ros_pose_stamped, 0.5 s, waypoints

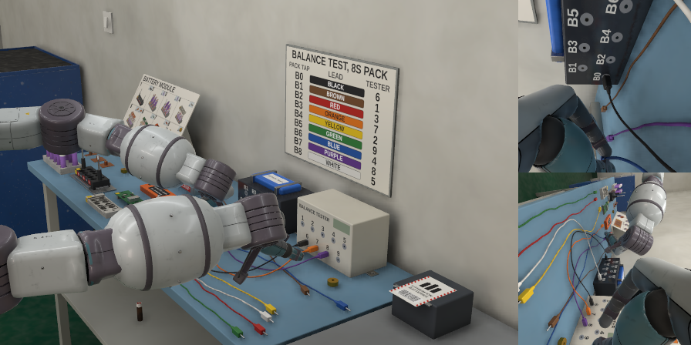R 757 -661 150, 78 4 -62, 2 100 8, 5, tips 21 40 153, 24 77 155, 9 54 93. L 850 -117 48, -24 76 -61, -93 -35 -8, 0, tips 20 -46 153, 25 -72 155, 9 -55 79. Base. Camera -26 -1702 763, 53 78 -32, 83 -56 0
right_pose: {position: {x: 0.7571, y: -0.6610, z: 0.1501}, orientation: {x: 0.025, y: 0.900, z: 0.032, w: 0.434}}
right_gripper: {position: 0.0046}
right_thumb: {thumb_x: 0.0213, thumb_y: 0.0403, thumb_z: 0.1527}
right_index: {index_x: 0.0238, index_y: 0.0769, index_z: 0.1551}
right_middle: {middle_x: 0.0089, middle_y: 0.0537, middle_z: 0.0928}
left_pose: {position: {x: 0.8504, y: -0.1174, z: 0.0478}, orientation: {x: -0.748, y: 0.496, z: 0.342, w: 0.278}}
left_gripper: {position: 0.0000}
left_thumb: {thumb_x: 0.0205, thumb_y: -0.0457, thumb_z: 0.1530}
left_index: {index_x: 0.0251, index_y: -0.0718, index_z: 0.1547}
left_middle: {middle_x: 0.0088, middle_y: -0.0555, middle_z: 0.0787}
base: {forward: 0.0000, left: 0.0000, turn_left: 0.000}

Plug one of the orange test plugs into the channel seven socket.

right_pose: {position: {x: 0.7570, y: -0.6602, z: 0.1505}, orientation: {x: 0.021, y: 0.898, z: 0.029, w: 0.439}}
right_gripper: {position: 0.0043}
right_thumb: {thumb_x: 0.0214, thumb_y: 0.0400, thumb_z: 0.1530}
right_index: {index_x: 0.0232, index_y: 0.0763, index_z: 0.1544}
right_middle: {middle_x: 0.0089, middle_y: 0.0536, middle_z: 0.0926}
left_pose: {position: {x: 0.8489, y: -0.1094, z: 0.0153}, orientation: {x: -0.764, y: 0.473, z: 0.350, w: 0.265}}
left_thumb: {thumb_x: 0.0224, thumb_y: -0.0572, thumb_z: 0.1490}
left_index: {index_x: 0.0259, index_y: -0.0605, index_z: 0.1508}
left_middle: {middle_x: 0.0088, middle_y: -0.0547, middle_z: 0.0791}
base: {forward: 0.0004, left: 0.0000, turn_left: 0.000}
